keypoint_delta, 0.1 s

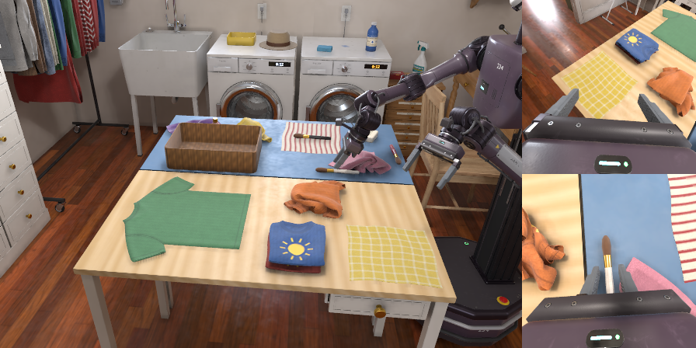R 298 825 1461, -47 88 5, 11 0 99, 35. L 482 662 1098, -58 71 -41, -58 0 81, 110. Base. Camera 870, 0 51 86, 100 0 0

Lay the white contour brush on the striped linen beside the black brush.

R500517500500501499500501499 L500500501500500499500499499
